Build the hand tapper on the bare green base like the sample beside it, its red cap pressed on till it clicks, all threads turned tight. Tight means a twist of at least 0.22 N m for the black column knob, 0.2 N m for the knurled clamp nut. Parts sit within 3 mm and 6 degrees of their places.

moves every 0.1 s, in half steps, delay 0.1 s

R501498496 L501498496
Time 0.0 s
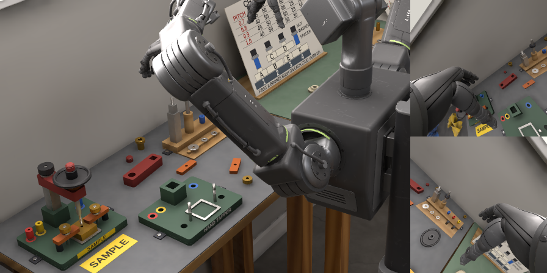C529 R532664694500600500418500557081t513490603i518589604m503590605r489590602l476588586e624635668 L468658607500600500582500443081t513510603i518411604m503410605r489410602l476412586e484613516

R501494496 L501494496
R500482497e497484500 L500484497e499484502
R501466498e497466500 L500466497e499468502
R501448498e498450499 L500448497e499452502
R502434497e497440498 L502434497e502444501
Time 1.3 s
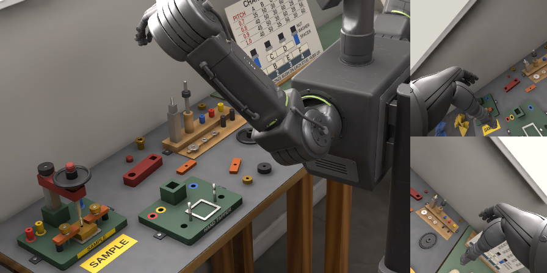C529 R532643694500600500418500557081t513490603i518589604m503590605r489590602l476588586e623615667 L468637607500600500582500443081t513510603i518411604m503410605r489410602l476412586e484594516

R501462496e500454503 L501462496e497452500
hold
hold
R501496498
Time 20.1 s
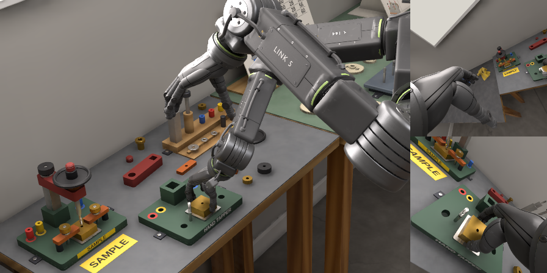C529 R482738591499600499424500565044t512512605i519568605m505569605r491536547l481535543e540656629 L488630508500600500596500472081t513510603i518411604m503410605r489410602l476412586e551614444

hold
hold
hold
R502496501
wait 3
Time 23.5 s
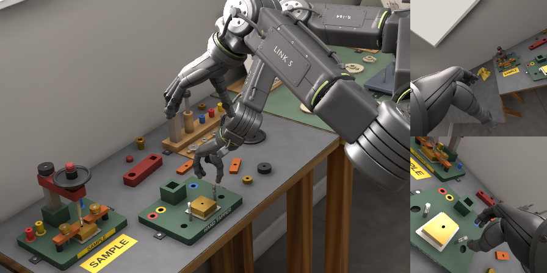C529 R488727607499600500419499558037t513514605i520564605m505563605r491534555l482533550e546646645 L488630508500600500596500472081t513510603i518411604m503410605r489410602l476412586e551614444

R557492636501480498500t500503500i500496500m501497500e600492616
R555492635498480499500t500511498i500494499m500495499r500500499l500500499e609504608
R554492637500480500500t500501500i500499500m500499500r500501500l500501500e622516603 Le496500502
R553492638500478500500t500506499i500497500m500497500e625512590
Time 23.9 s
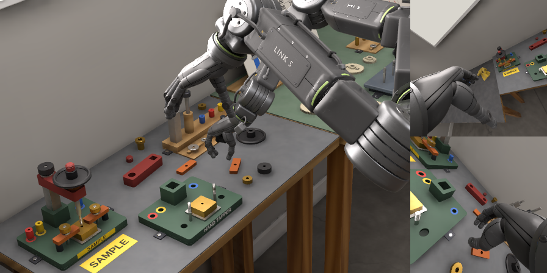C529 R497725629500600500413500549024t513522604i520558605m505559604r492534555l482533549e561643663 L488630508500600500596500472081t513510603i518411604m503410605r489410602l476412586e551614444

R553492638500478500500t500496501i500501501m500501501r500500501l500500501e629510578
R550494639500476500500i500501500e624514565
R547494639501476498500
R542492640503474500500i500501500e609510538
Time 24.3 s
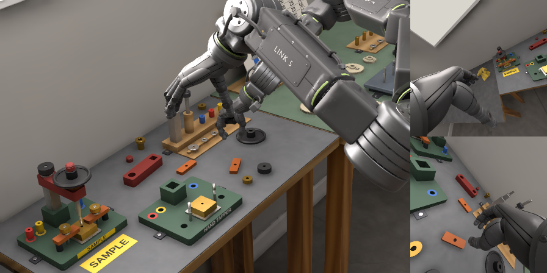C529 R505724651500600499407500537027t513520604i520559605m505559605r492534556l482533550e581644677 L488630508500600500596500472081t513510603i518411604m503410605r489410602l476412586e551614444

R538492642502476501500
R532492643502478501500
R522492645502482501500e553504513
R512492645502482501500e531504506
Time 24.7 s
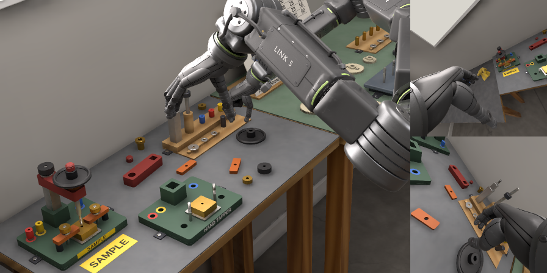C529 R510723673500600500403500525028t513519605i520560605m505559605r492534556l482533550e597646683 L488630508500600500596500472081t513510603i518411604m503410605r489410602l476412586e551614444

R498494644500482500500
R486494643502480501500
R476498633502480501500
R473506618503482502500
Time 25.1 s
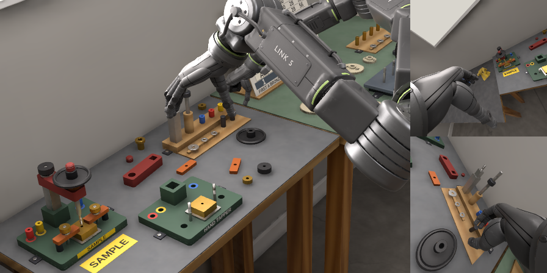C529 R510723696501600499401501515028t513519605i520560605m505559605r492534556l482533550e600646683 L488630508500600500596500472081t513510603i518411604m503410605r489410602l476412586e551614444

R479514587502486501500
R487522553
R493524525
R500522507
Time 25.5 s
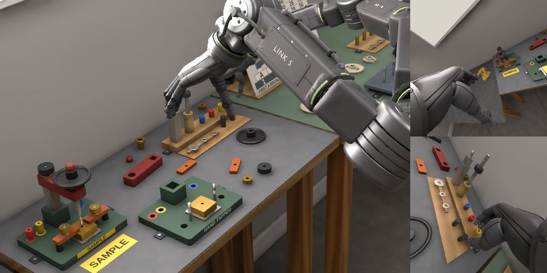C529 R506725710500600500400500508028t513519605i520560605m505559605r492534556l482533550e592652681 L488630508500600500596500472081t513510603i518411604m503410605r489410602l476412586e551614444

R502516501
hold
R501504498
hold
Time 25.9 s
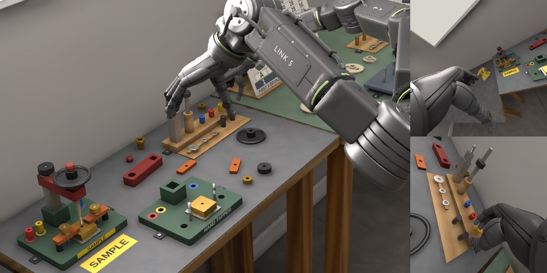C529 R506728711500600500400500508028t513519605i520560605m505559605r492534556l482533550e590655680 L488630508500600500596500472081t513510603i518411604m503410605r489410602l476412586e551614444

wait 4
R501498496
hold
R501498496
hold
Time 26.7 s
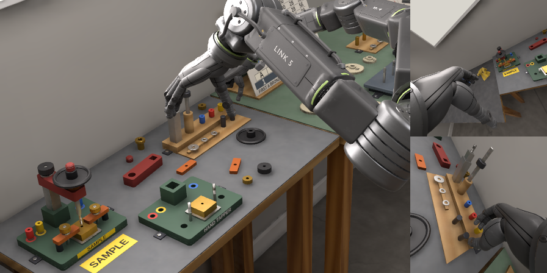C529 R506728711500600500400500507028t513519605i520560605m505559605r492534556l482533550e590655680 L488630508500600500596500472081t513510603i518411604m503410605r489410602l476412586e551614444

hold
hold
R502514497
R502532497t500503500i500497500m500497500
R502546497t500504499i500498499m500498499
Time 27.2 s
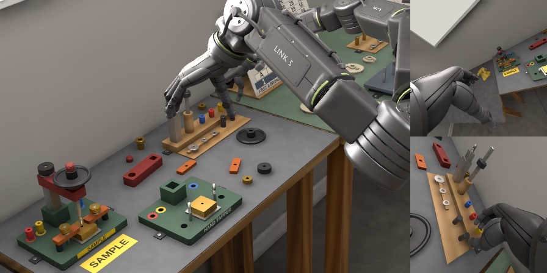C529 R506729711500600500400500508028t513519605i520560605m505559605r492534556l482533550e590655680 L488630508500600500596500472081t513510603i518411604m503410605r489410602l476412586e551614444

R503548500t500509498i500496499m500496498r500500498l500500498
R503540500t500502500i500499500m500499500r500500499l501500500
R503532500t500505499i500498500m500497500l501500499
Rt501509498i499496499m500495499r500500498l501500498
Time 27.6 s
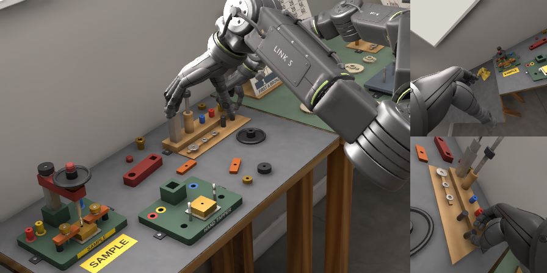C529 R506736711500600500400500507019t513525604i520556605m505556605r492534554l482533549e588660679 L488630508500600500596500472081t513510603i518411604m503410605r489410602l476412586e551614444

Rt500497501i500500501m500501501r500500501l500500501
Rm500503501
Rt499496501i500502501m500501501
Rt500507499i500497499m500496499r500500499l500500499
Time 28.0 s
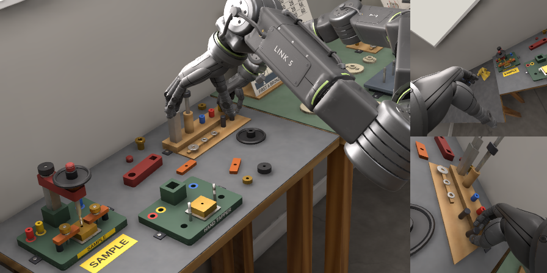C529 R506738711500600500400500507020t513524604i520556606m505556605r492534555l482533550e587662678 L488630508500600500596500472081t513510603i518411604m503410605r489410602l476412586e551614444

Rt500502500i500496500m500498500r500500501l501500500
Rt500504500i500495500m500495500r500500501l501500500
Rt500503500i500496500r500500501l500500501
Ri500494500m500495500
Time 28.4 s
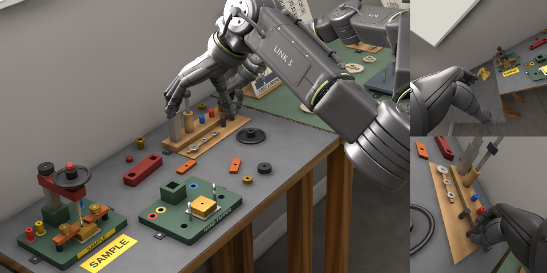C529 R506738711500600500400500507012t513527604i520552606m505552605r492534556l483533550e587662678 L488630508500600500596500472081t513510603i518411604m503410605r489410602l476412586e551614444

Rt500503499i500498499m500499499
Rt501509497i499496498m500497498r500500498l500500498
Rt501514495i499494497m499495497
Rt501514495m499494497r500500497l501500498
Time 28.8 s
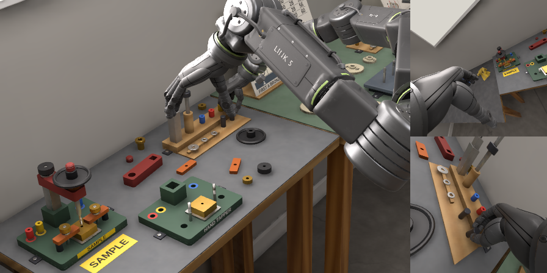C529 R506738711500600500400500507010t513528604i520551605m505551605r492534555l482533549e587662678 L488630508500600500596500472081t513510603i518411604m503410605r489410602l476412586e551614444

R501494496i499493497m500493497l501501498
R498472486t502513496i498493498r500500498
R493446470m500494498r500500498l500500498e513452513
R486428439r500500498l500500498e518430516
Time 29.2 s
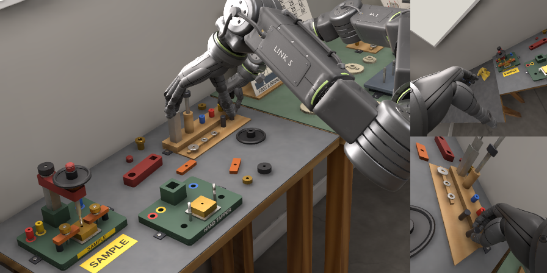C529 R506737710500600500400500507009t513529604i520551605m505550605r492534552l483534547e588661678 L488630508500600500596500472081t513510603i518411604m503410605r489410602l476412586e551614444

R479426406
R474436379500502500500i499492497r500500498l500500498
R469446366e496446502
R467454359r500500498l500501498e490468500
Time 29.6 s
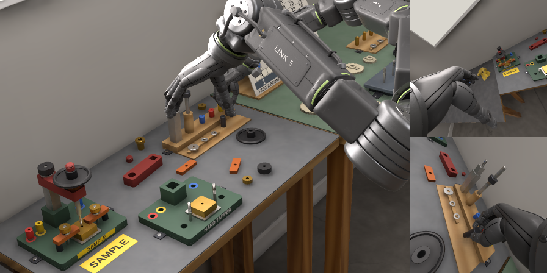C529 R502726696500600501400500508008t513529604i520551605m505550605r492534550l482533545e590650681 L488630508500600500596500472081t513510603i518411604m503410605r489410602l476412586e551614444

R465460358499502502500e481486495
R462460358499504502500e470488490
R464462359r500501499l500501499e461484485
R462462358e450482480
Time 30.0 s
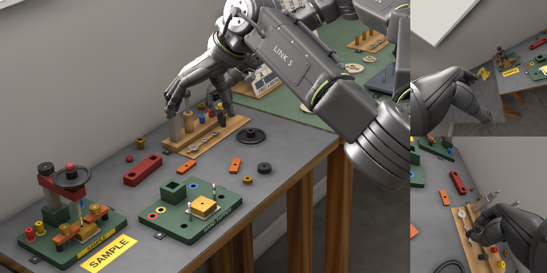C529 R496720674500600501400500509008t513529604i520551605m505550605r492534548l482534543e588645680 L488630508500600500596500472081t513510603i518411604m503410605r489410602l476412586e551614444

R464462356
R464462356499502502500
R465462358r499501499
R465462358e423488456
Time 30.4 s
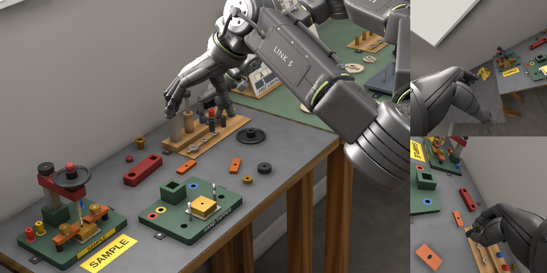C529 R490714651500600501401500510008t513529604i520551605m505550605r492534548l482535543e580643677 L488630508500600500596500472081t513510603i518411604m503410605r489410602l476412586e551615444

R467464359498502499500e419484448
R465466358e415486440
R465470358500504500500e415490433
R465476358e414490422
